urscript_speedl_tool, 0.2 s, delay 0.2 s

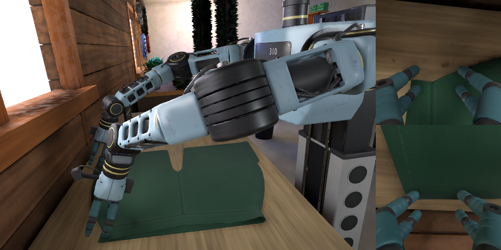R -379 389 837, -40 91 -7, 18 1 -98, 59, tips 18 -38 131, 19 38 131, -19 37 131, -19 -38 131. L -241 389 476, -40 91 -8, -20 0 98, 60, tips 19 38 131, 19 -38 131, -19 -38 131, -19 38 131. Base. Camera 412, -2 31 95, 100 6 0

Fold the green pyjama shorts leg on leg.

speedl(in_tool([0.001, 0.001, 0.003, 0.00, 0.00, 0.00]), a=5) # right
rq_move(175) # right
set_thumb([0.000, 0.053, -0.008]) # right
set_index([0.000, -0.078, -0.015]) # right
set_middle([0.000, -0.075, -0.015]) # right
set_ring([0.000, 0.075, -0.015]) # right
speedl(in_tool([0.000, 0.000, 0.000, 0.00, 0.00, 0.00]), a=5) # left
rq_move(154) # left
set_thumb([0.000, -0.019, 0.000]) # left
set_index([0.000, 0.027, -0.003]) # left
set_middle([0.000, 0.035, -0.003]) # left
set_ring([0.000, -0.034, -0.003]) # left
set_base([0.000, 0.000, 0.00])
